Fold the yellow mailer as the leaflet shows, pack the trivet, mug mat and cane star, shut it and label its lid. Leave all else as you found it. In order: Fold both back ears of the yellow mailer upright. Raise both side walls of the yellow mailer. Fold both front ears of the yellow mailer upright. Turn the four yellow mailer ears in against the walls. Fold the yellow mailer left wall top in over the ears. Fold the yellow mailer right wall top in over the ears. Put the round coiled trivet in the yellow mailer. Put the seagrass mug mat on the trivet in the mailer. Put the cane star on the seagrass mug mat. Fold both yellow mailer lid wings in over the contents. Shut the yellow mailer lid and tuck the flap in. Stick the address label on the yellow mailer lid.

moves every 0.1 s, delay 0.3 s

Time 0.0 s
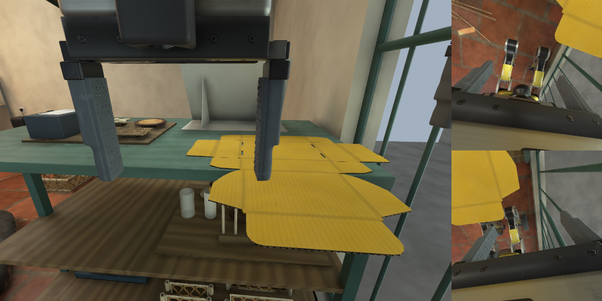C519 R576510302500600500600500501110e530471249 L493516282501600499600499500110e426474260 E500520

hold
R500499500 L500499500
R500496500e500496500 L500496500e500496500
R500493500e500492500 L500493500e500492500
R500489500e500488500 L500489500e500488500
R500486500e500486500 L500486500e500486500
R500482500e500482500 L500482500e500482500
R500479500e500480500 L500479500e500480500
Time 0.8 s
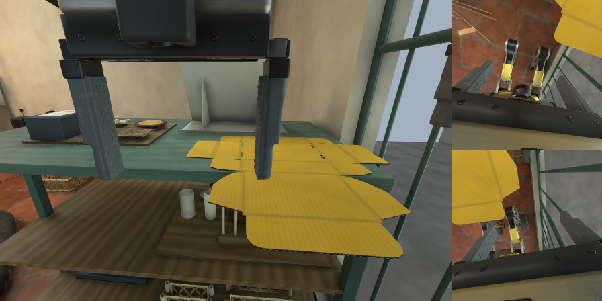C519 R576510302500600500600500501110e531471249 L493516282501600499600499500110e426474260 E500520

R500476500e501479500 L500476500e501479500
R500474500e501479501 L500475500e501479500
R500476500e501479500 L500476500e501478500
R500479500e500479500 L500478500e500479500
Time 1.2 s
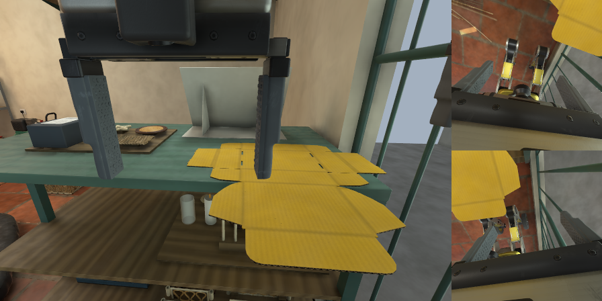C519 R576510302500600500600500501110e531470249 L493515283501600499600499501110e426473260 E500520

R500480500e500479500 L500480500e500479500
R500480500e500479500 L500480500e500479500
R500480500e500479500 L500479500e500479500
R500479500e500479500 L500478500e500479500
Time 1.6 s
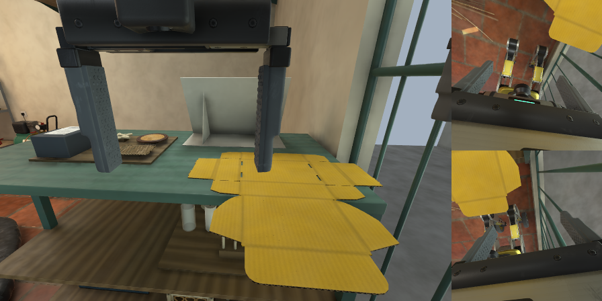C519 R576508302500600500600500501110e531470249 L493514283501600499600499500110e426473260 E500520

R500479500e500479500 L500480500e500479500
R500479500e500479500 L500480500e500479500
R500480500e500479500 L500480500e500479500
R500478500e500479500 L500478500e500479500
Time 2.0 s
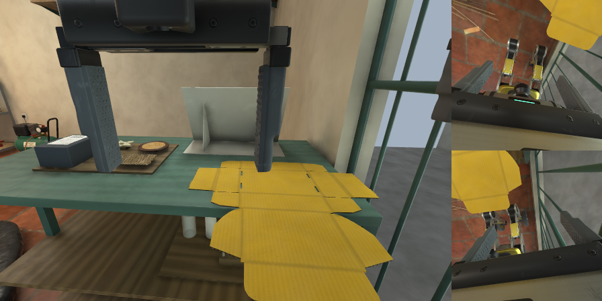C519 R576509302500600500600500501110e531470249 L493514283501600499600499500110e426473260 E500520

R500479500e500479500 L500479500e500479500
R500480500e500479500 L500479500e500479500
R500481500e499479500 L500480500e500479500
R500478500e500479500 L500479500e500479500
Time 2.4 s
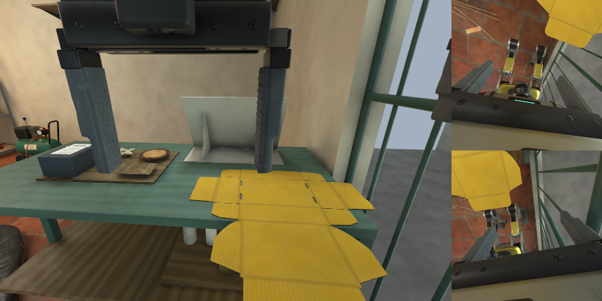C519 R576508302500600500600500501110e531470249 L493514283501600499600499500110e426473260 E500520

R500478500e500479500 L500479500e500479500
R500480500e500479500 L500480500e500479500
R500479500e500479500 L500479500e500479500
R500479500e500479500 L500479500e500479500
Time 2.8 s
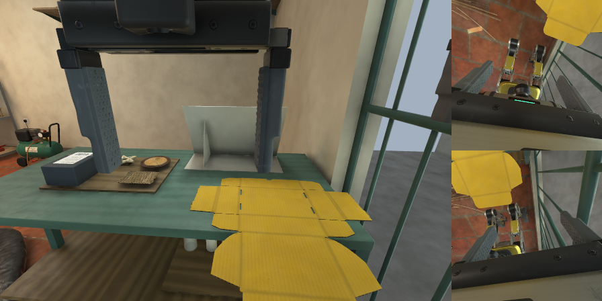C519 R576508302500600500600500501110e531470249 L493514283501600499600499500110e426473260 E500520

R500478500e500479500 L500478500e500479500
R500480500e500479500 L500480500e500479500
R500480500e500479500 L500479500e500479500
R500479500e500479500 L500479500e500479500
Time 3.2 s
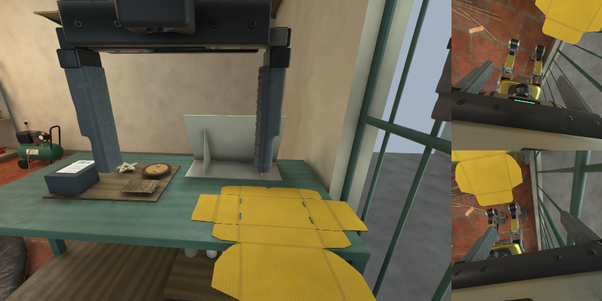C519 R576509302500600500600500501110e531470249 L493514282501600499600499500110e426473260 E500520

R500478500e500479500 L500479500e500479500
R500479500e500479500 L500480500e500479500
R500479500e500479500 L500479500e500479500
R500479500e500479500 L500478500e500479500
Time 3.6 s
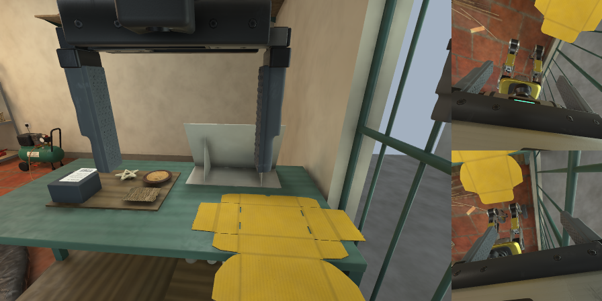C519 R576509302500600500600500501110e531470249 L493514283501600499600499500110e426473260 E500520

R500480500e500479500 L500479500e500479500
R500480500e500479500 L500480500e500479500
R500479500e500479500 L500479500e500479500
R500479500e500479500 L500479500e500479500
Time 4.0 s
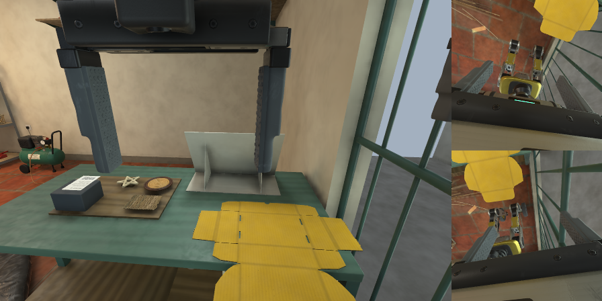C519 R576508302500600500600500501110e531470249 L493514283501600499600499500110e426473260 E500520

R500481500e499479500 L500481500e499480501
R500484500e498479500 L500484500e499480501
R500487500e498482500 L500487500e499482500
R500491500e499488500 L500491500e499488500
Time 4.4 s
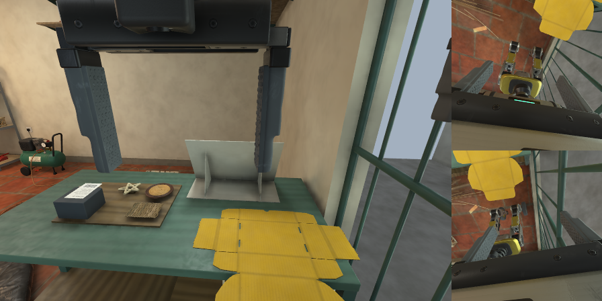C519 R576509302500600500600500501110e531470249 L493514282501600499600499500110e426473260 E500520

R500495500e500494500 L500495500e500495500
hold
hold
L500499500
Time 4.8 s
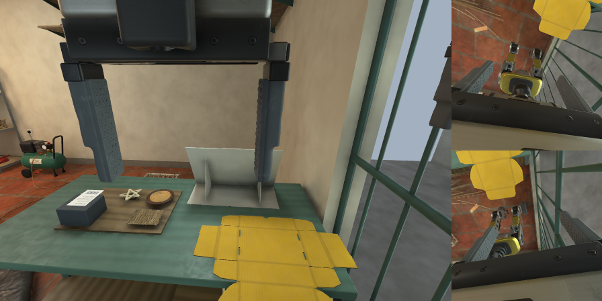C519 R576511302500600500600500501110e530471249 L493516282501600500600499500110e426474260 E500520

hold
R500499500
hold
L501500499499499499500
L504502497497498498500
L509505495495496496500
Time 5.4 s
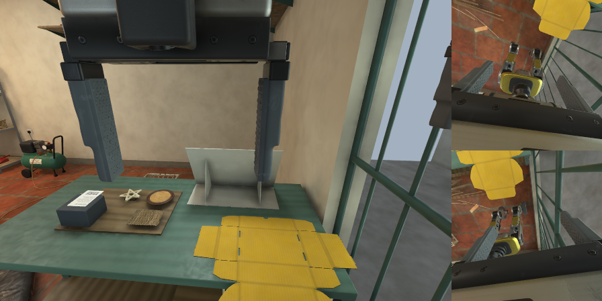C519 R576510302500600500600500501110e530471249 L493516282501600499600499500110e426474260 E500520

L513507492492494494500
L517508489489492493500
L521508485485490491500
L524507482481487490500e500512518
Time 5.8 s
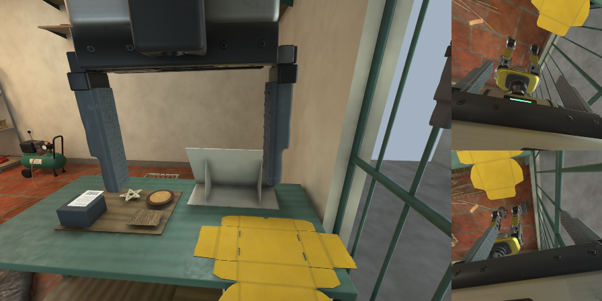C519 R576510302500600500600500501110e530471249 L497518280506600492600494506110e426475262 E500520

L527505480478485490500e499515521
L529501478474482491500e500516521
L531497477470480492500e500517521
L532491477465478494500e500520522
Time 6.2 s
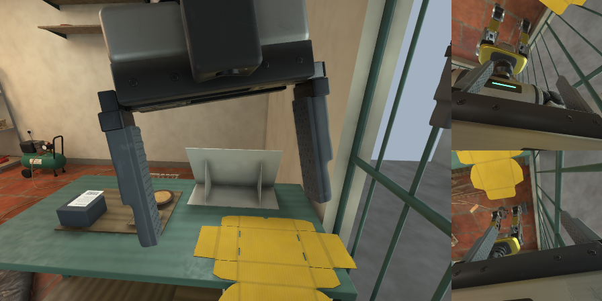C519 R576510302500600500600500501110e531471249 L507521273523592470595485527110e426480269 E500520

L533485479460476496500e500523524
L533480484455475500500e500527524
L532474490450474503500e500529524
L531470498445475507500e499532523
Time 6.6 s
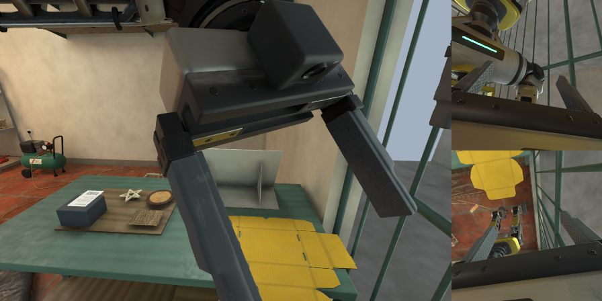C519 R576510302500600500600500501110e530471249 L520517264545566440580501561110e426488278 E500520

L528468508441477510500e499535522
L526470520437480514500e500538521
L524474531432483517500e500540520
L523483541428487520500e500543518
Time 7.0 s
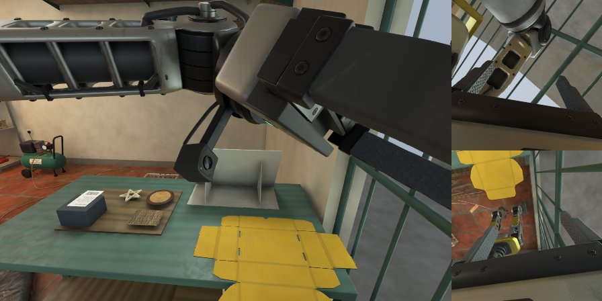C519 R576510302500600500600500501110e530471249 L533505263567516427552559561110e426501288 E500520

L521494549426490522500e501545515
L520509554425494523500e500542511
L521524555425496524500e501538508
L523541553426497526500e503536506
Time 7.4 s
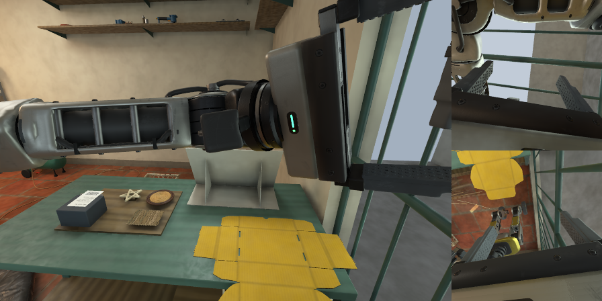C519 R576510302500600500600500501110e530471249 L543498279582471451522596480110e427518295 E500520

L524557547428497527500
L523570539432495529500
L520578529439493531500
L514581520447491532500e512510503
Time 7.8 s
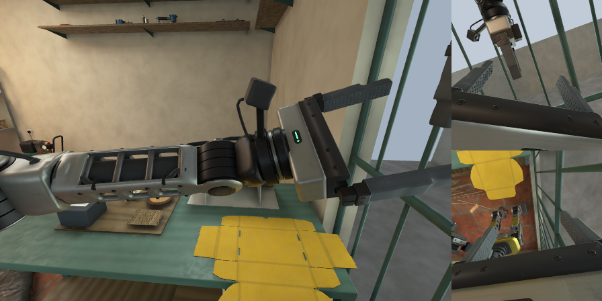C519 R576510302500600500600500501110e531471249 L552514302596473491499527404110e428533298 E500520

L506580515454489532500e512502503
L498576512460486532500e512496501
L489572508465484532500e514495502
Re499499500 L482565505469482531500e513492502
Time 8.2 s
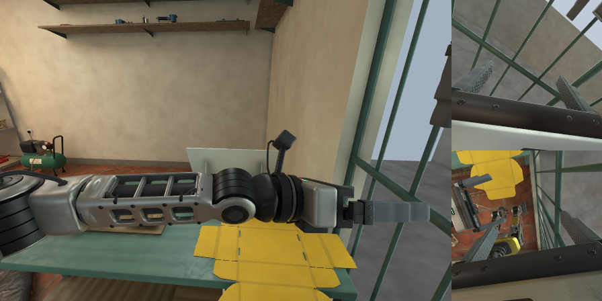C519 R577510302500600500600500501110e530471249 L559548311598519508517450415110e433538299 E500520

L476559503473481530500
L472551501477481529500
L469543500481481527500
L467536499484480526500
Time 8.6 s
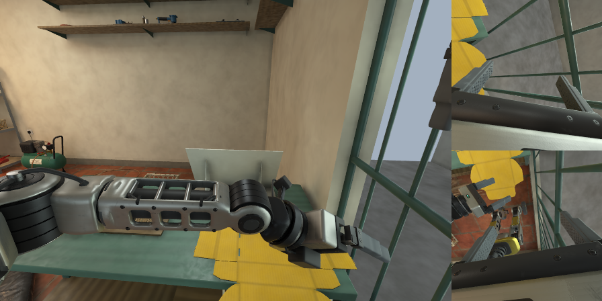C519 R576511302500600500600500501110e530472249 L552577313576564510561435454110e438536300 E500520

L467529498486481524500
L468523497489482522500
L469518497491484520500
L472513497493486517500e508499500
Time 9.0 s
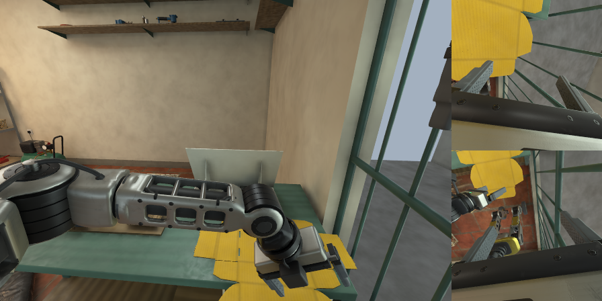C519 R576511302500600500600500501110e530472249 L538593313544590507590457491110e443532300 E500520

L476510497495487515500
L480507497496489513500
L484504498497492510500
L488503498498494508500
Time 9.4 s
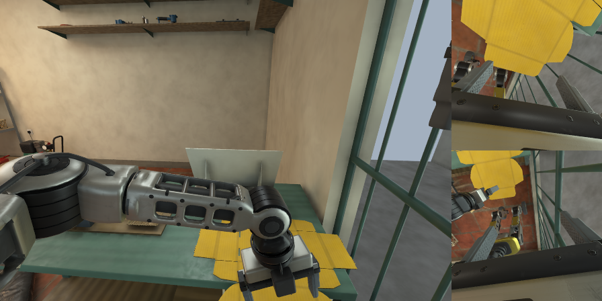C519 R576511302500600500600500501110e530472249 L526599311518598503597482516110e446530300 E500520

L492502499499496505500
L496501500500498502500
hold
hold
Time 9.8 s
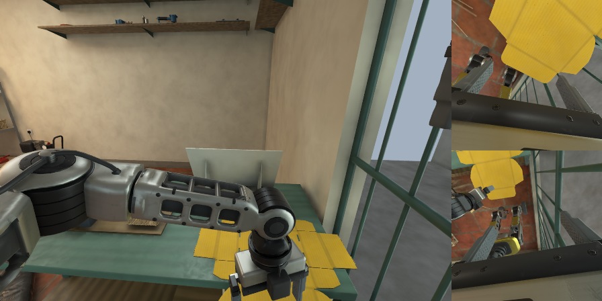C519 R576510302500600500600500501110e530472249 L521600310506600501597494525110e448529299 E500520

hold
Re503499497
Re508495492
Re512492488
Re514491487
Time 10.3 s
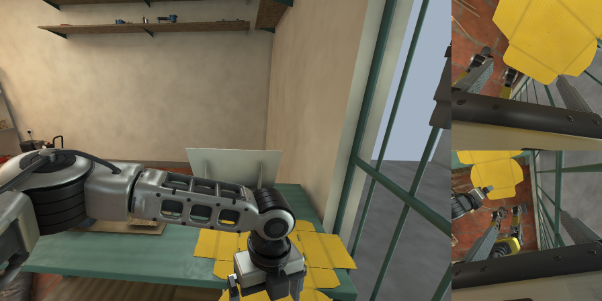C519 R576510302500600500600500501110e531471249 L520600310505600501596495526110e448529299 E500520

hold
L500500500
hold
hold
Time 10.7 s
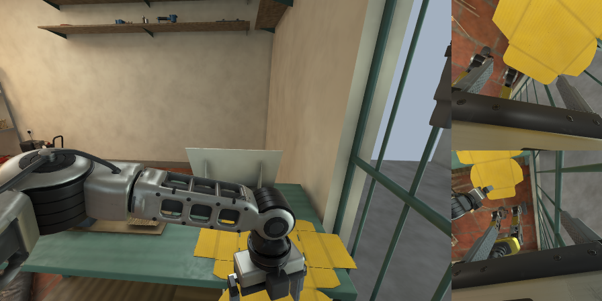C519 R576510302500600500600500501110e535468244 L520600310505600501596495526110e448529300 E500520

hold
B500500502
B501500510
B501500520
B502500531
L499500500 B502500541
R499500501 B503500551
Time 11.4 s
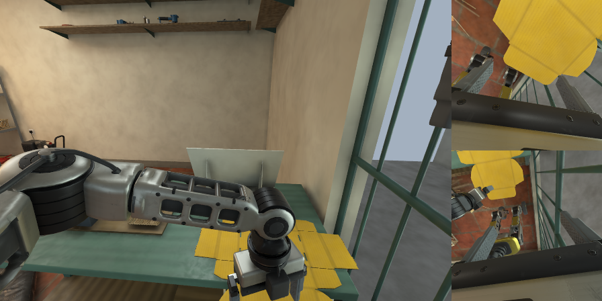C519 R576510302500600500600500501110e535468245 L520600310505600501596495526110e447529299 E500520

B504500559
B504500566
B504501572
L499500500 B504501576
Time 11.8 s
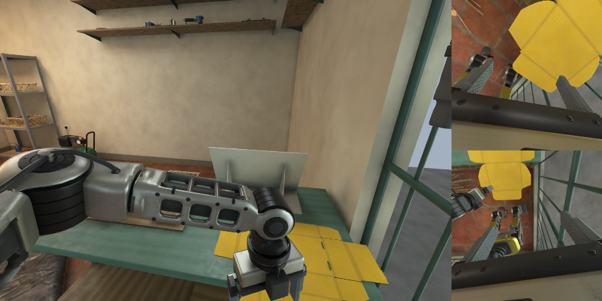C519 R576510302500600500600500501110e535468246 L520600310505600501596495526110e446529299 E500520

B505500579
B505500581
R500500500 B505500581
B504500579
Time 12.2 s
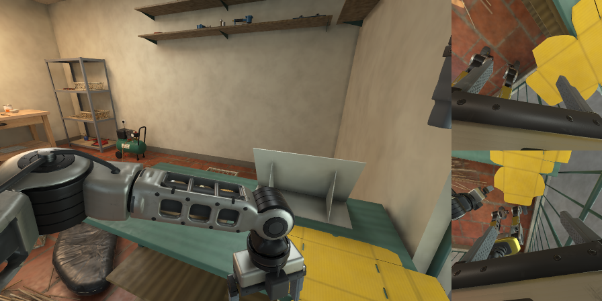C519 R576510302500600500600500501110e535468246 L520600311505600501596494526110e445529298 E500520

B504500576
B504501571
B504501565
B504500558
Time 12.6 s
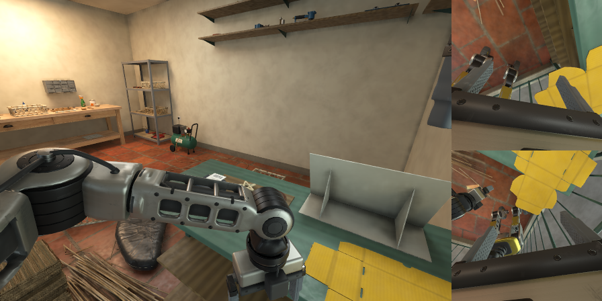C519 R576510302500600500600500501110e534468246 L520600310505600501596494526110e445529298 E500520

B503500550
B502500541
R501500499 L501500500 B502500531
B502500520
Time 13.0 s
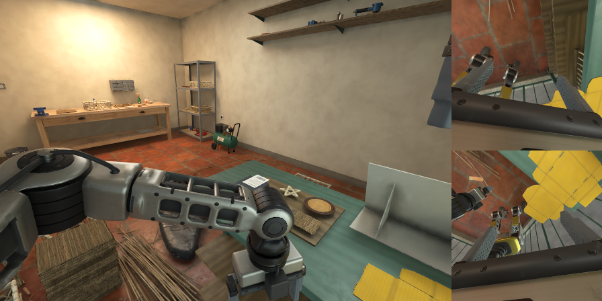C519 R576510302500600500600500501110e535468245 L520600310505600501596494526110e446529299 E500520

B501500509
R502500499 L501500499 B505500502
R501500499 L501499499 B514500498
B527500496
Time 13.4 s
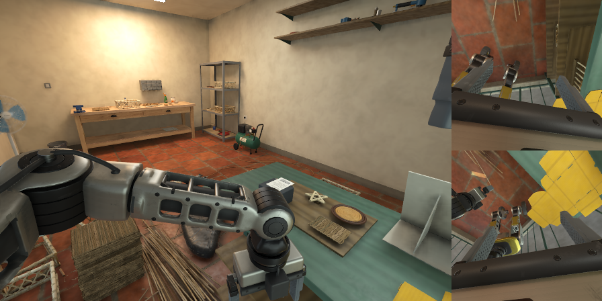C519 R576510302500600500600500501110e535468244 L520600311505600501596494526110e448529299 E500520

B539500495
B550500494
L500501501 B557499493
B562499492
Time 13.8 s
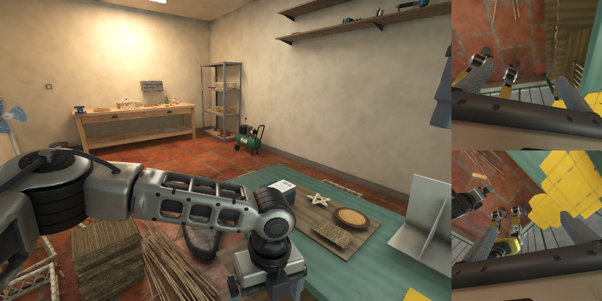C519 R577510302500600500600500501110e535468247 L520600311505600502596495526110e448529303 E500520

B565499491
B566500491
B564500492
B559500493
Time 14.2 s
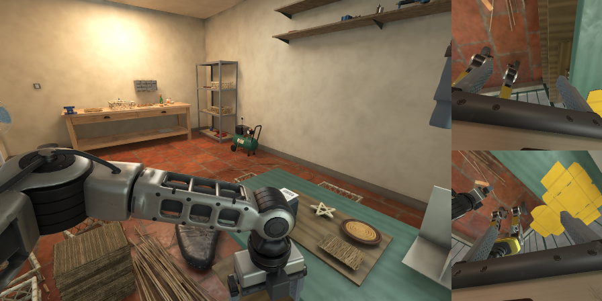C519 R576510302500600500600500501110e535468248 L520600310505600501596495526110e448529303 E500520

B552499493
B543500494
B532500496
B520500498
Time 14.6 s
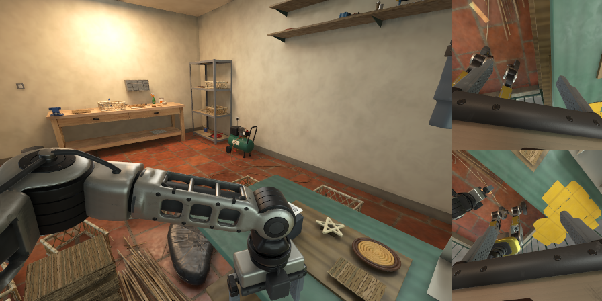C519 R576510302500600500600500501110e535468246 L520600310505600501596495526110e448529302 E500520

hold
hold
hold
hold
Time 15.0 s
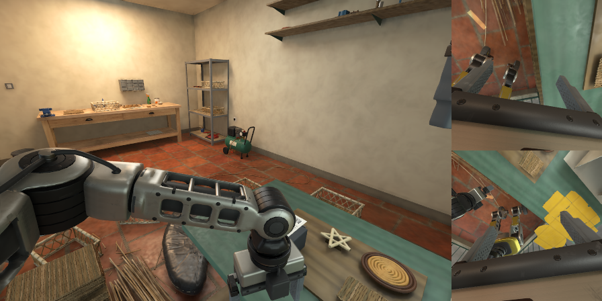C519 R576510302500600500600500501110e535468244 L520600310505600501596495526110e448529299 E500520

hold
hold
hold
hold
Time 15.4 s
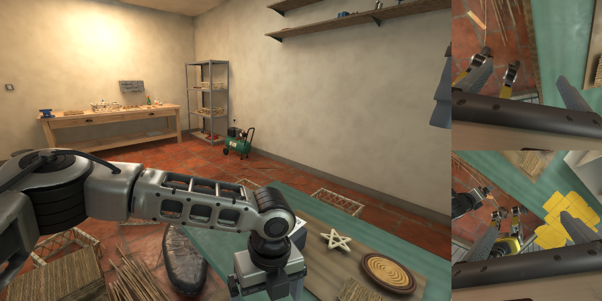C519 R576510302500600500600500501110e535468244 L520600310505600501596495526110e448529299 E500520

hold
R501501500500500501500
R501503500500501502500
R502505499499501502500
R503506499499502503500e499502506
R503507499499502504500e499503508
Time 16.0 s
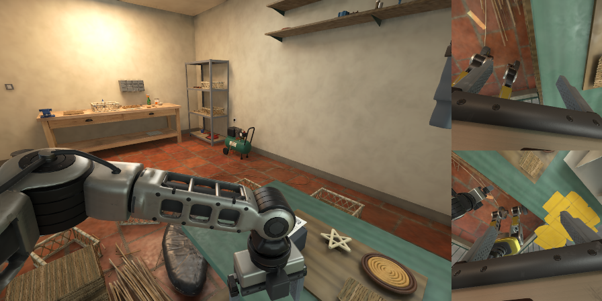C519 R577511302499600500600501501110e536468245 L520600310505600501596495526110e448529300 E500520

R503509499499502504500e500502508
R504510499499503505500e502502508
R505511499499504505500e502502509
R505512499500504506500e502503510
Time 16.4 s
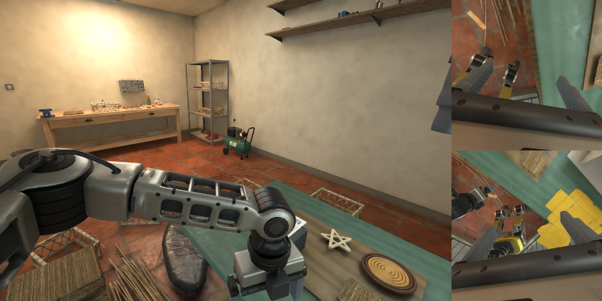C519 R578513302494600499600506498110e536469247 L520600310505600501596495526110e448529299 E500520

R506513498500504507500e502504512
R506513498500505507500e503505513
R507514498500506507500e503505514
R507514498501506507500e503505515
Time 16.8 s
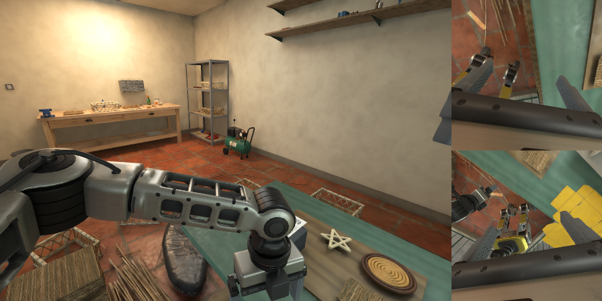C519 R580518301486599498599514492110e537470252 L520600310505600501596495526110e448529299 E500520

R508515498502507507500e503506515
R509515498502508507500e504508516
R510514498503508507500e504509518
R512514498504509506500e504509519
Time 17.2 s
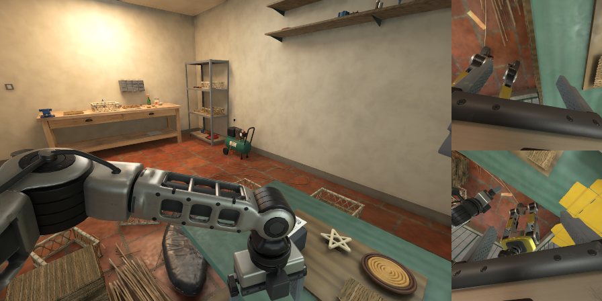C519 R583524300475597501596525484110e538473258 L520600310505600501596495526110e448529299 E500520

R513513498505510505500e504510519
R514513498506510504500e504512519
R515512498507510502500e504513519
R517511498507511501500e504514520
